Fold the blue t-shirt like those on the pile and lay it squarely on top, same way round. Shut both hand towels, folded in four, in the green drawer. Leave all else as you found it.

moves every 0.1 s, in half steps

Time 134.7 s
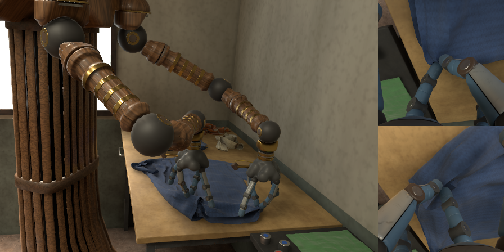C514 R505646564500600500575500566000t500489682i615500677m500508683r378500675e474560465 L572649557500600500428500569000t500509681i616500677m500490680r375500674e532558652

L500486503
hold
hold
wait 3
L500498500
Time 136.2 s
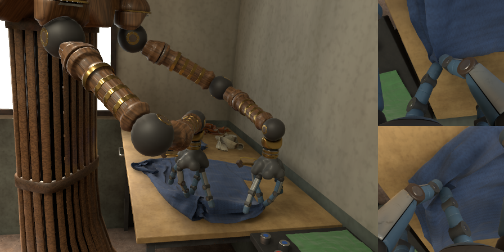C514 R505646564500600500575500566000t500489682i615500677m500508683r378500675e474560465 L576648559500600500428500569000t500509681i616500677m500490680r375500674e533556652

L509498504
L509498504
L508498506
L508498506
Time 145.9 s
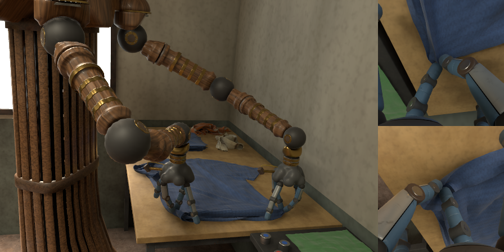C514 R492655549500600500575500566000t500490682i615500677m500508683r378500675e460562453 L598656565499600500428499569000t500509681i616500677m500490680r375500674e534556643

R499514492 L501510498
R497512493 L498510499
R496512495 L499510502
L499506502
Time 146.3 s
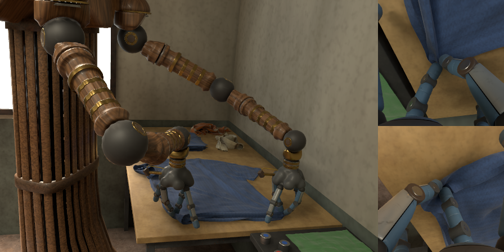C514 R492658547500600500575500566000t500490682i615500677m500508683r378500675e459563452 L598659565499600500428499569000t500509681i616500677m500490680r375500674e533557641

hold
hold
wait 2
R497498498r494500497 L500496500r499500499
R495498497t500529478i506500497m500458468 L501496498t500490493i505500497m500514490r496500497
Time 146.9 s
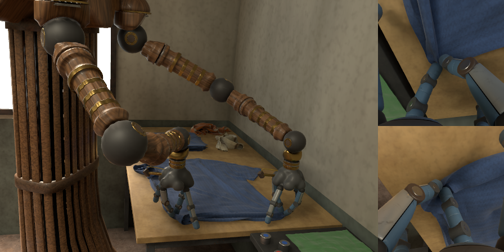C514 R491658547500600500575500566000t500490682i615500677m500508683r377500675e459562452 L598659565500600500428500569000t500509681i616500677m500490680r375500674e533557641

R492498497t500504491i517500491m500488487r489500493 L502496497t500508497i517500491m500495496r489500493
R492498497t500482497i528500483m500522498r486500490 L502496497t500523498i523500486m500478499r486500490
R492496497t500476498m500528496 L502496497t500525501i517500490m500474500r487500491
R492496497t500474500i514500489m500533498 L502496497t500523499i514500490m500478502
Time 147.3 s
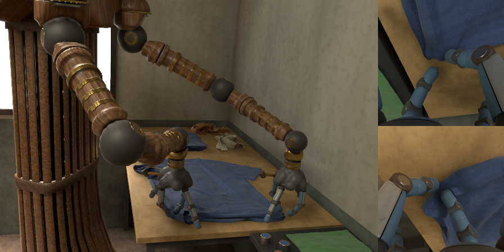C514 R490658546500600500575500566024t500476678i640500663m500519679r363500666e458562451 L599659564500600500428500569032t500527679i636500666m500475678r364500666e533556639

R494498498t500488500i505500495m500518499r492500494 L502496497t500509499i510500492r493500494
R492496497t500498500i505500496m500506501r492500493 L502492497t500502499r495500496
R487486494m500499502 L505470496m500499500r495500496
R484474491r497500497 L509448494t500498500i502500498r495500496
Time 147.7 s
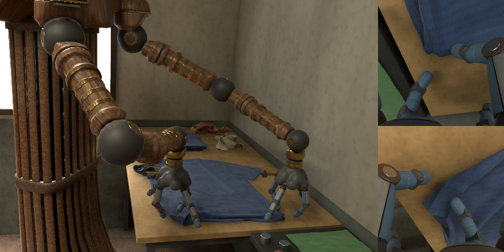C514 R489657545500600500575500566054t500464678i641500662m500537678r357500660e457561449 L600658563500600500428500569052t500536678i645500659m500465679r360500663e534555638

R482468490i505500496m500498500r498500498 L508438496t500499500r495500496
R484466491r498500498 L501440498499500502500r496500496e513470499
R489464495499496502500i502500498r496500496 L497440505499500504500i502500498
R496462499499492504500 L494438508499500504500i503500497
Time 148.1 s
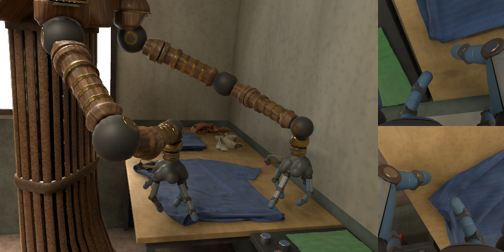C514 R486650543500600500575500566051t500465679i646500658m500535679r357500660e456557446 L602645562499600500428500569050t500535678i644500660m500465679r356500660e537549641

R499460502499488504500 L491438513499502504500r496500496
R500456500501488506500e521464495 L489436519498502506500r497500497
R499454502501486506500 L486434524498500506500
R500454503501486506500 L482434529498500506500e509472533
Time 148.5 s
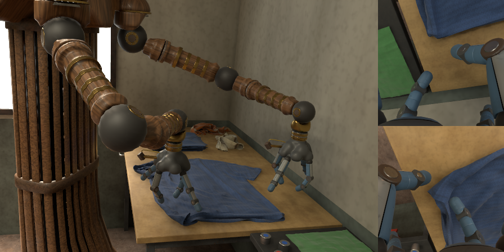C514 R486640543497600500568502574051t500465679i646500657m500535679r357500660e459550445 L600630566496600499428498570050t500535678i643500660m500465679r358500661e538544649

R499454504500486507500 L479434534498502506500r497500497
R500452503500484507500 L476432542498502506500i504500496
R500450503498484506500 L470436547500502507500r497500497
R502450504499484504500 L467438555500502507500r497500497
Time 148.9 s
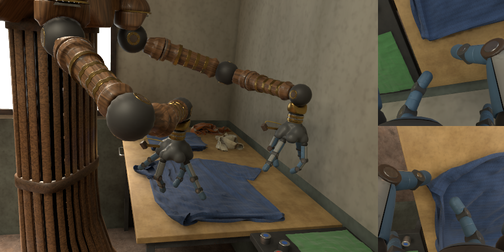C514 R486629543492600499559505581051t500465679i646500657m500535679r357500660e464543445 L594615574492600498429496571050t500535678i643500660m500465679r359500662e539539661

R504450505501486506500 L460440560r497500497e494482561
R505450503500486507500 L457442565498500506500r497500497e490482566
R507452505500486507500 L453446570499500509500r493500494e484482572
R507452507501486506500 L450450575
